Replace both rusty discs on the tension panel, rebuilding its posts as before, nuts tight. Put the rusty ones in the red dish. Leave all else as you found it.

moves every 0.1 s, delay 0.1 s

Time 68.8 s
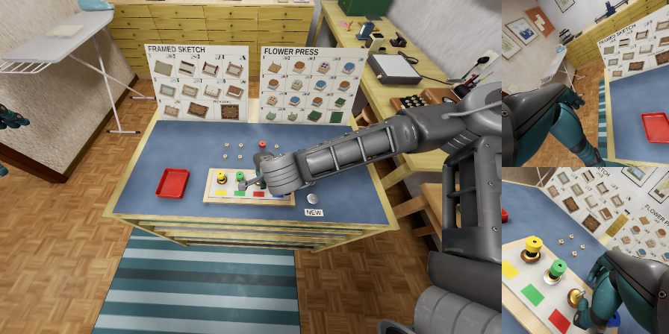C558 R512629316500600500486500599021t517522606i517572607m506543574r490540566e603554300 L401559294500600500540499409096t515512623i521394624m504394625r487393622e382561202 E476558

R500519500
R500516500
R500511500
R500506500
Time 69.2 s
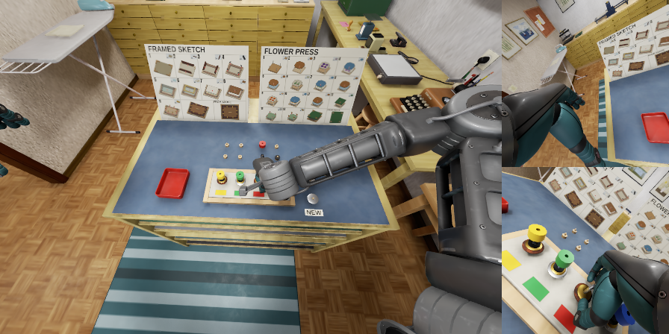C558 R512637316500600500486500599021t517522606i517572607m506543574r490540566e601557302 L401559294501600500540499409096t515512623i521394624m504394625r487393622e382561202 E476558

hold
R500500500
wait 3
Rt500505500i500495500
hold
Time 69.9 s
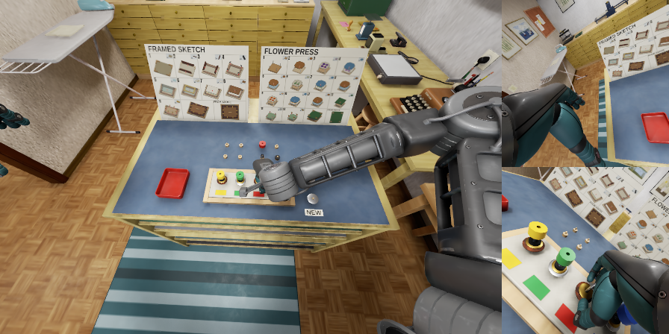C558 R512637316500600500486500599021t517522606i517572607m506543574r490540566e601557302 L401559294501600500540499409096t515512623i521394624m504394625r487393622e382561202 E476558

Ri500495500
Ri501495500
Rt501501500i501495500
Rt500499500i500500501
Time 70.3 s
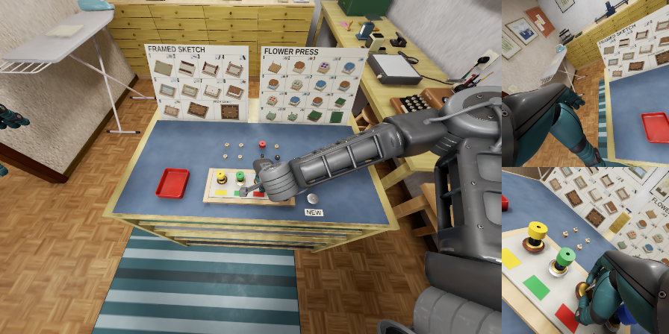C558 R512637316500600500486500599013t517526606i518565608m506543574r490540566e601557302 L401559294501600500540499409096t515512623i521394624m504394625r487393622e382561202 E476558

Rt500500499i500499499m500500499
Rt500502498i500498498m500500497r500500497
R500499500t500502499i500497498
R500496500t500504500i500496499m500500497r500500497
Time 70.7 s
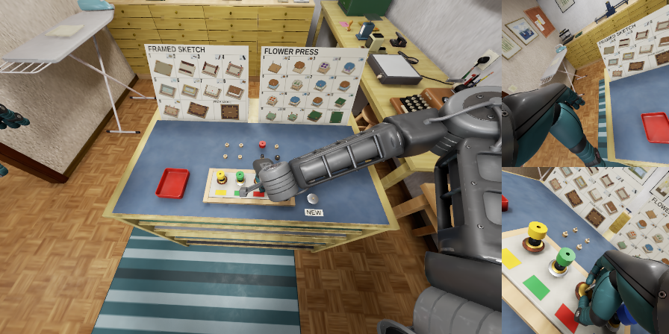C558 R512637316500600500486500599013t517526606i518565607m506543572r490540564e601557302 L401559294501600500540499409096t515512623i521394624m504394625r487393622e382561202 E476558

R500490500i501495499m500500497r500500497
R500483500t500503499m500500497
R500478500m500500497r500500497
R500476500m500500497r500501498
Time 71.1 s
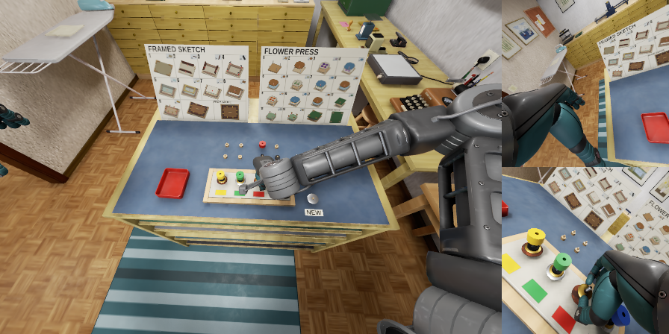C558 R512631316500600500485500599013t517527607i518565608m506544568r490540560e603555301 L401559294501600500540499409096t515512623i521394624m504394625r487393622e382561202 E476558

R499480502
R497487505m500501498r500501499
R493495511
R488499519m500501499r499501499
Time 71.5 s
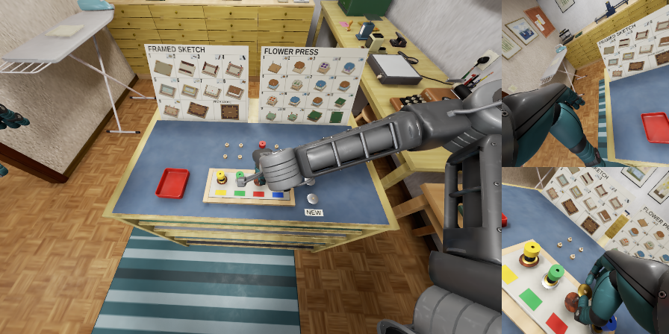C558 R511625318500600500486500599013t517527607i518565608m506544565r490541558e603553300 L401559294501600500540499409096t515512623i521394624m504394625r487393622e382561202 E476558

R483503528
R480506534e478501508
R477510537e475500508
R476512539e472505509
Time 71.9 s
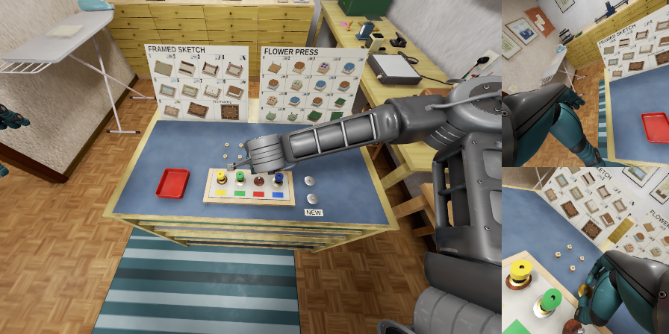C558 R503627331500600500486500599013t517527607i518565608m506545565r489542558e594553303 L401559294500600500540499409096t515512623i521394624m504394625r487393622e382561202 E476558

R478516536e475509508
R482517532
R486519524
R491521515
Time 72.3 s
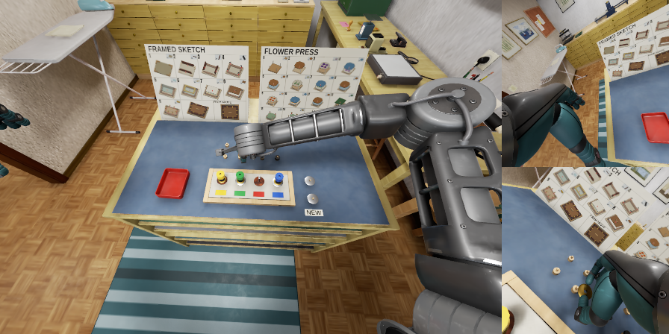C558 R495634345501600499486501599013t517527607i518565608m506545565r489542558e585557306 L401559294501600500540499409096t515512623i521394624m504394625r487393622e382561202 E476558

R495517507
R499509503
R500502501
hold
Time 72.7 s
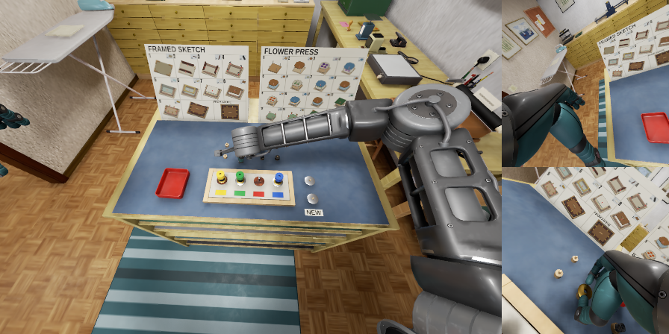C558 R494639347500600500486500599013t517527607i518565608m506545565r489542558e583559307 L401559294501600500540499409096t515512623i521394624m504394625r487393622e382561202 E476558

hold
R500501500
R501502501
R501504501
R500505500
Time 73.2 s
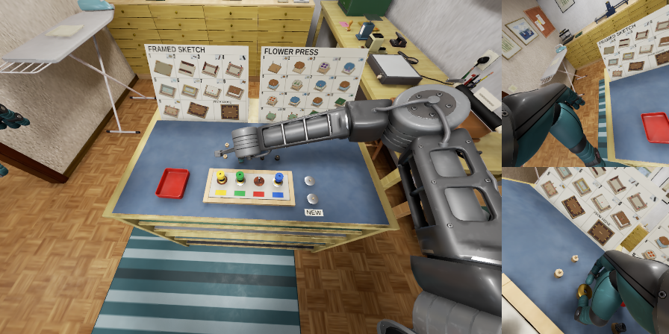C558 R494639347500600500486500599013t517527607i518565608m506545565r489542558e583560307 L401559294501600500540499409096t515512623i521394624m504394625r487393622e382561202 E476558

R500506500
R500506500
R500504500
hold
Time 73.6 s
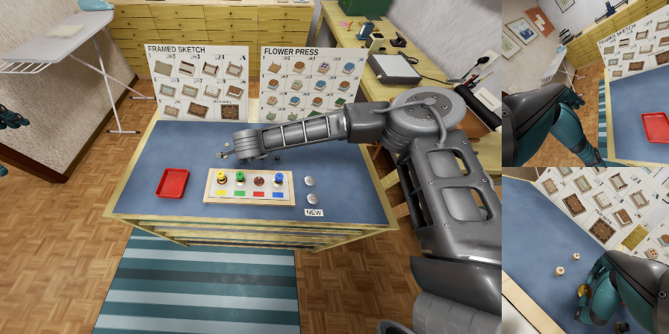C558 R495642347500600500486500599013t517527607i518565608m506545565r489542558e582561307 L401559294501600500540499409096t515512623i521394624m504394625r487393622e382561202 E476558

hold
hold
Rt500502499i500498499
R500499500t499500500i500499500
Rt500498500i500502500
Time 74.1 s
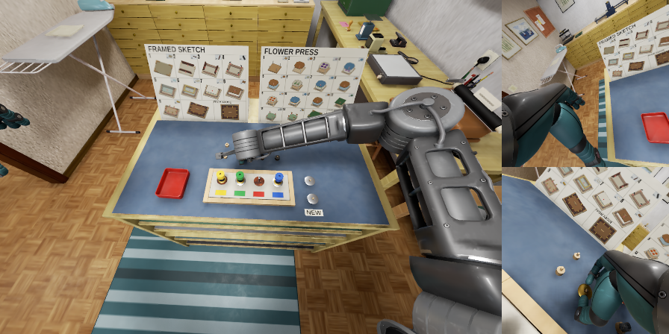C558 R494642347500600500486500599013t517527607i518565608m506545565r489542558e582561307 L401559294501600500540499409096t515512623i521394624m504394625r487393622e382561202 E476558

R500497500t500495500i500504500
R500492500t499491500i499511499m500499502r500499502
R501487500m500499505r500499505
R502483497m500500506r500499505
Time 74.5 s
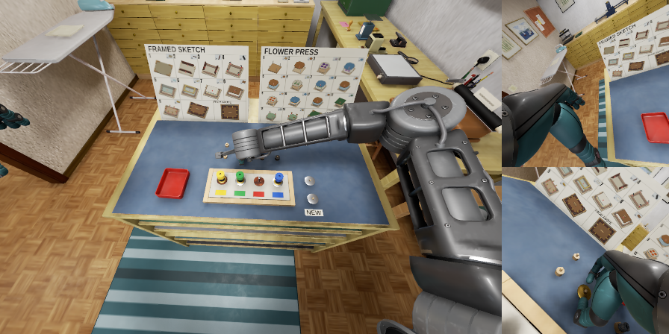C558 R494640347500600500486500599021t517522607i517570608m506544565r489542558e582560307 L401559294501600500540499409096t515512623i521394624m504394625r487393622e382561202 E476558

R504481493m500500506r501499505
R509481485m500500504
R514482477m500500503r500500502
R519485468r500500501
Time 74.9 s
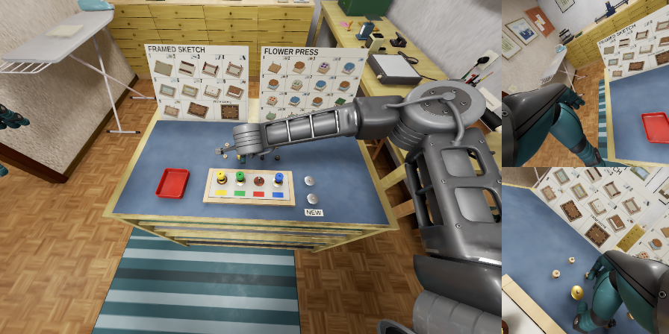C558 R497632342500600500486500599028t516517607i517576607m506544573r490540565e588556305 L401559294501600500540499409096t515512623i521394624m504394625r487393622e382561202 E476558

R522487463m500500501r500500501e524490492
R524490461e524491491
R523492462
R520495466
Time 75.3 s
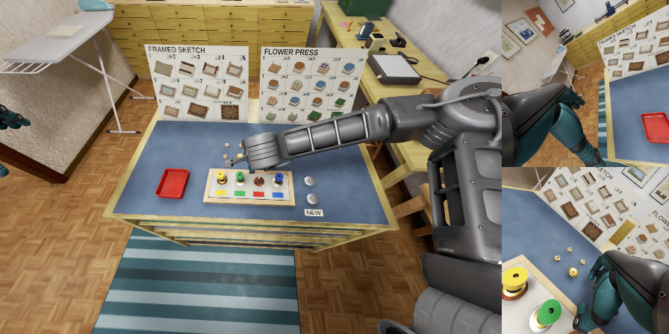C558 R506627327500600500486500599028t516517607i517576607m506544574r490540566e599553302 L401560294501600500540499409096t515512623i521394624m504394625r487393622e382561202 E476558

R517497472
R511501481
R507506488
R503513495
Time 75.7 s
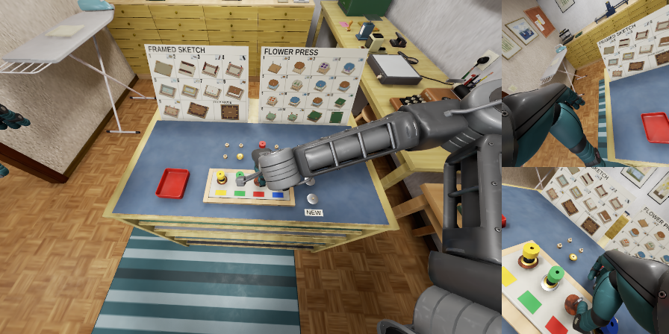C558 R511626317500600500486500599028t516517607i517576607m506544574r490540566e603553300 L401559294501600500540499409096t515512623i521394624m504394625r487393622e382561202 E476558

R501519499
R500522500
R499521500
R500517500
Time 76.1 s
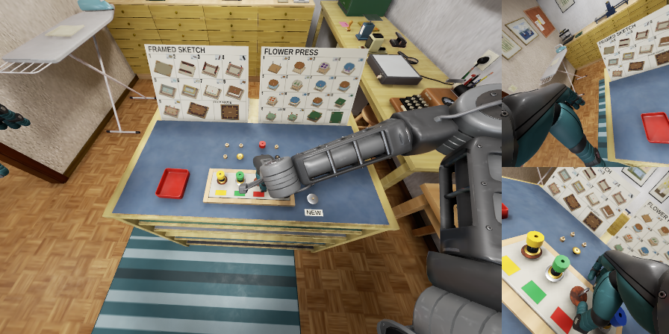C558 R512634316500600500486500599028t516517607i517576607m506544574r490540566e602557301 L401559294501600500540499409096t515512623i521394624m504394625r487393622e382561202 E476558

R500512500
R500506500
hold
hold
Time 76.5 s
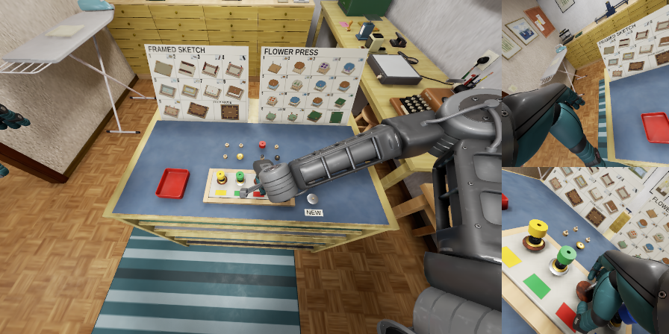C558 R512638316500600500486500599028t516517607i517576607m506544574r490540566e601559302 L401559294501600500540499409096t515512623i521394624m504394625r487393622e382561202 E476558

Rt501506499i500495500
hold
Ri500495500
Ri500495500
Ri501495500
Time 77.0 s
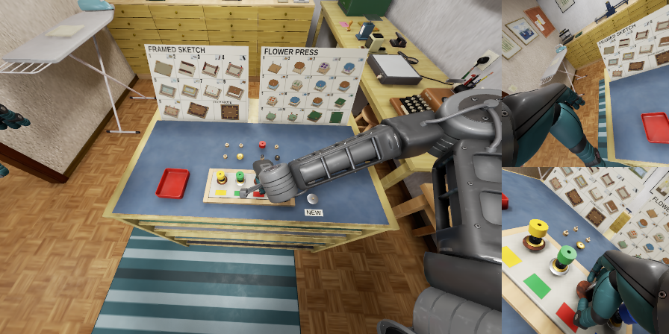C558 R512638316500600500486500599020t517523606i517571607m506544574r490540566e601559302 L401559294501600500540499409096t515512623i521394624m504394625r487393622e382561202 E476558

Rt499497500i500499500
Rt499501500i500498499m500500498r500500498
Rm500500497r500500497
R500500500t501504500i501496499m500500497r500500497
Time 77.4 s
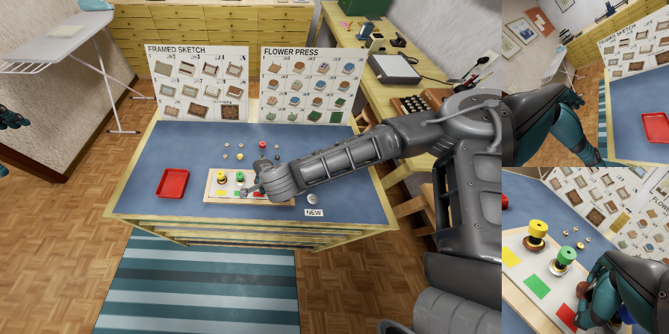C558 R512638316500600500486500599020t516522606i517569607m506544573r490540565e601559302 L401559294501600500540499409096t515512623i521394624m504394625r487393622e382561202 E476558

R500497500t501503499i501495499m500500497r500500497
R500494500m500500497r500500497
R500486500t500504499m500500497r500500497e502491497
R500478500m500500497r500500497
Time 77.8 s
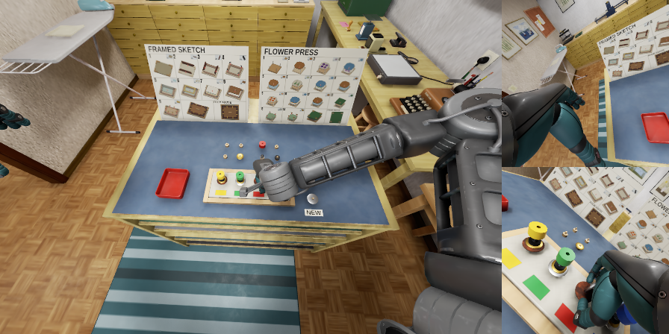C558 R512636316500600500486500599019t517523607i517570608m506544569r490540560e602557301 L401559294501600500540499409096t515512623i521394624m504394625r487393622e382561202 E476558

R500473500
R499474500m500500497r500501498
R495481500500497500500
R490489500500495500500
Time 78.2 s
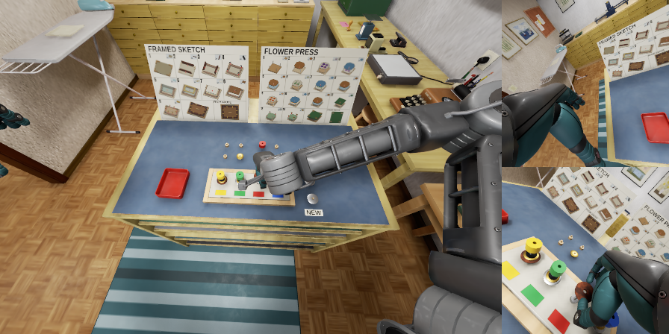C558 R512626316500600500485500599019t517522607i517569608m506544566r490541558e603553300 L401559294501600500540499409096t515512623i521394624m504394625r487393622e382561202 E476558

R479495500500493500500m500501499r500501500
R467496500500493500500
R455498500500493500500
R448500500500493500500e450493510
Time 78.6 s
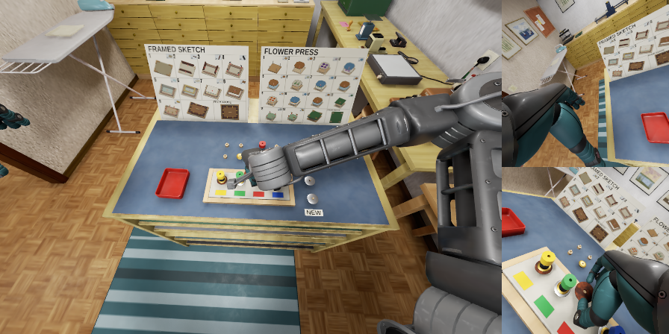C558 R499624316500600500475500597020t517522607i517569608m506545564r490542558e593551303 L401559294500600500540499409096t515512623i521394624m504394625r487393622e382561202 E476558

R445501500500493500500
R445502500500493500500
R445504500500493500500
R444505499501493501500
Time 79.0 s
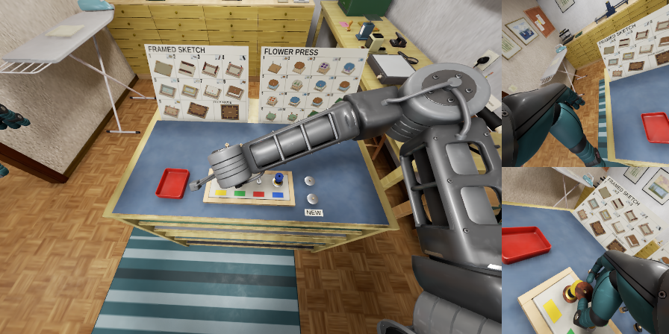C558 R476625317501600500465501594020t517522607i517569608m506545564r490542558e572551306 L401559294500600500540499409096t515512623i521394624m504394625r487393622e382561202 E476558

R445507499501493501500
R445508500500493501500
R445509500500493501500
R446510500500493501500
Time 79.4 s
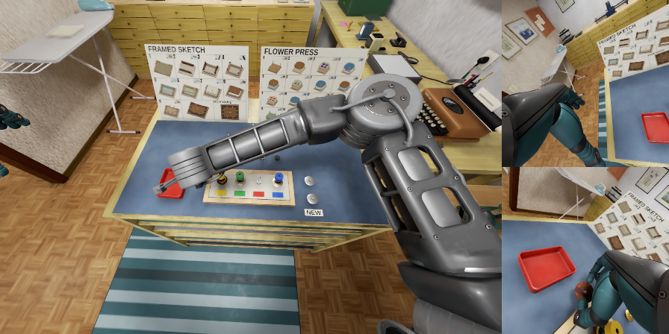C558 R453628317501600500456501590020t517522607i517569608m506545564r490542558e552555304 L401559294500600500540499409096t515512623i521394624m504394625r487393622e382561202 E476558

R452512500501493501500
R460513500501493500500
R473514500500493500500
R484513501500494501500
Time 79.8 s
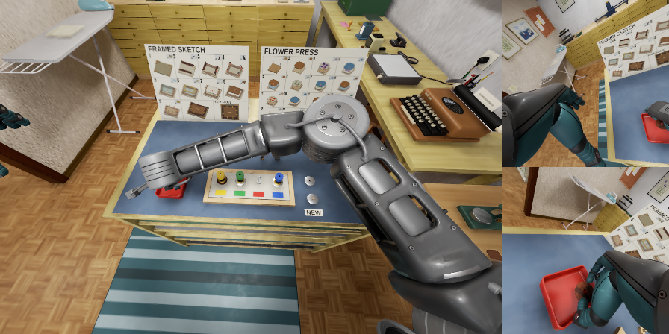C558 R437632317501600500448500585020t517522607i517569608m506545564r490542558e540560301 L401559294500600500540499409096t515512623i521394624m504394625r487393622e382561202 E476558

R494509502500496501500
hold
hold
hold
R501503500
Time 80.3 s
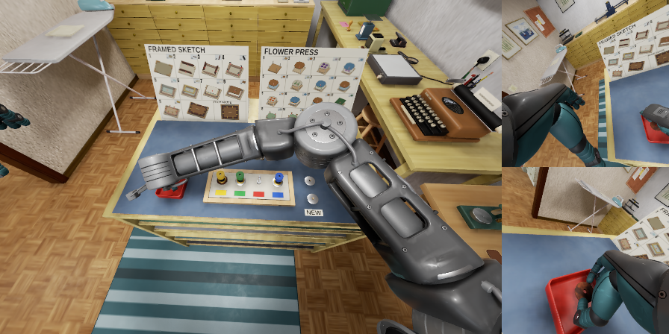C558 R435636317501600500444500583020t517522607i517569608m506545564r490542558e537563300 L401559294501600500540499409096t515512623i521394624m504394625r487393622e382561202 E476558

R502508500
R502514500
R501517500
R500515500
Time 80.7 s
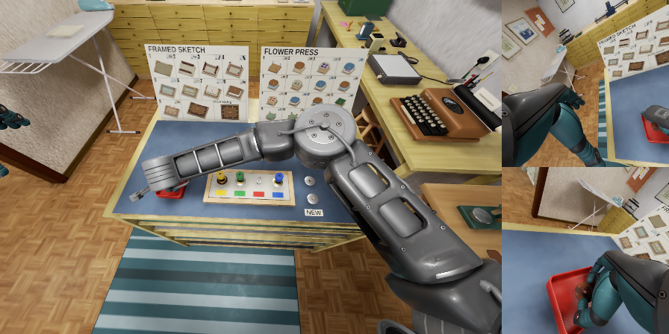C558 R435639317500600500444500583020t517522607i517569608m506545564r490542558e537566300 L401559294501600500540499409096t515512623i521394624m504394625r487393622e382561202 E476558

R500510500
R500504501
hold
R500500500
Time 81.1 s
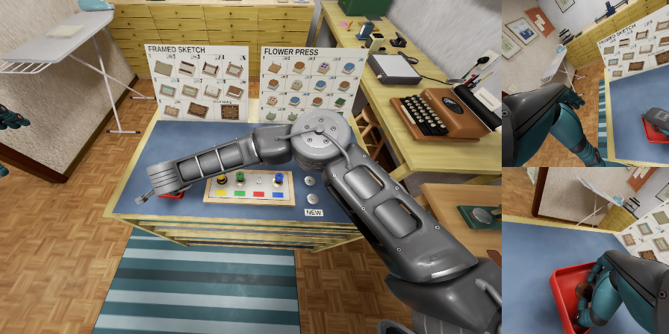C558 R435643317500600500444500583020t517522607i517569608m506545564r490542558e536567300 L401559294501600500540499409096t515512623i521394624m504394625r487393622e382561202 E476558

hold
Rt499503499i500496499
Rt500501500i500499500
R500499500t500499500i500501500
